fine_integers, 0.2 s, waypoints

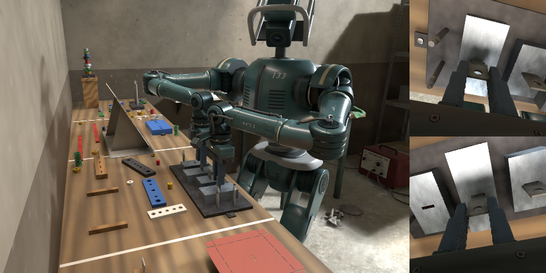R 331 -94 938, 0 0 -100, 40 92 0, 25. L 392 46 929, 0 0 -100, -39 -92 0, 25. Base. Camera 1041 649 1344, -67 -68 -30, -72 70 1
33143,-9434,93802,-6365,-30756,-7,2490,39152,4635,92912,30763,-6290,-56,2490,0,0,0

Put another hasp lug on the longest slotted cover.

33135,-9434,92789,-6368,-30758,-22,0,39160,4697,92394,30765,-6287,-47,51,-1,-12,-2
